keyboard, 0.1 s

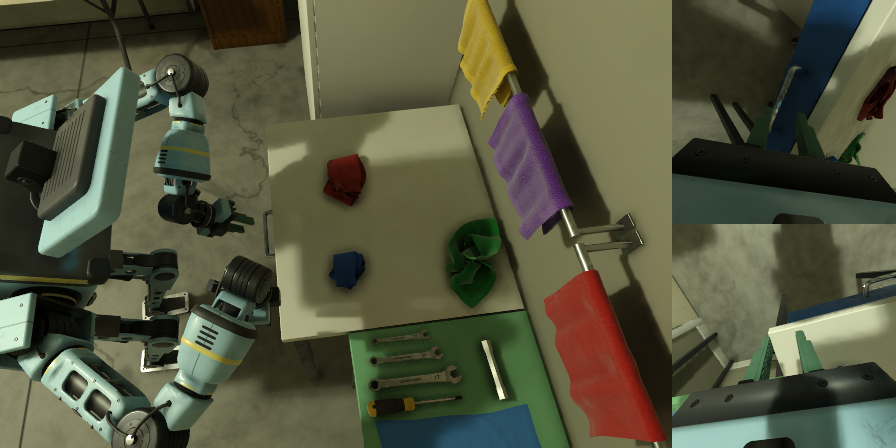R -168 990 275, 0 100 -1, -8 1 100, 33. L -261 1109 550, 61 77 17, 73 -63 26, 33. Base. Camera 1212, -1 90 45, 100 1 0

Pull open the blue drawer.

L> f7 s1 i1 e3 l1
